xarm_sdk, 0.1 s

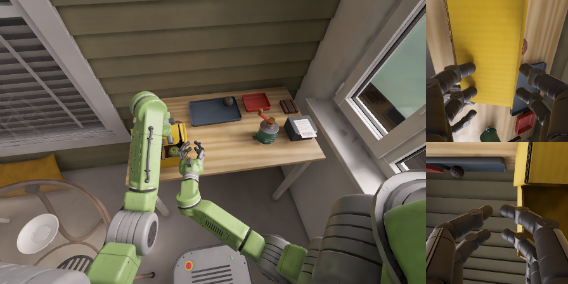R 545 11 144, 98 -11 -18, 10 99 -6, 8, tips 18 -12 147, 18 12 147, -18 14 146, -18 -17 147. L 580 103 228, 43 0 -90, 90 -1 43, 55, tips 18 36 147, 18 -35 146, -18 -36 146, -18 36 146. Base. Camera 103 -11 810, 56 -9 -82, -15 -99 0
right.set_servo_cartesian([545.0, 11.0, 143.6, -160.8, 79.2, -167.0])
right.set_gripper_position(56)
right.move_thumb(18.4, -12.1, 146.6)
right.move_index(18.4, 12.2, 146.8)
right.move_middle(-18.4, 13.6, 146.4)
right.move_ring(-18.4, -17.2, 146.9)
left.set_servo_cartesian([579.5, 103.0, 228.3, 154.6, 0.0, 89.6])
left.set_gripper_position(371)
left.move_thumb(18.4, 35.9, 146.7)
left.move_index(18.4, -35.2, 146.1)
left.move_middle(-18.4, -35.6, 146.2)
left.move_ring(-18.4, 35.7, 146.5)
base.move(0.0, 0.0, 0.0)

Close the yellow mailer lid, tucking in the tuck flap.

right.set_servo_cartesian([547.1, -16.7, 142.8, -152.9, 70.5, -156.0])
right.set_gripper_position(0)
right.move_thumb(18.4, -7.0, 146.6)
right.move_index(18.4, 6.7, 146.8)
right.move_middle(-18.4, 9.0, 146.4)
right.move_ring(-18.4, -17.6, 147.0)
left.set_servo_cartesian([579.9, 103.2, 227.9, 154.5, 0.0, 89.6])
left.set_gripper_position(363)
left.move_thumb(18.4, 35.8, 146.7)
left.move_index(18.4, -33.6, 145.9)
left.move_middle(-18.4, -35.4, 146.3)
left.move_ring(-18.4, 35.9, 146.5)
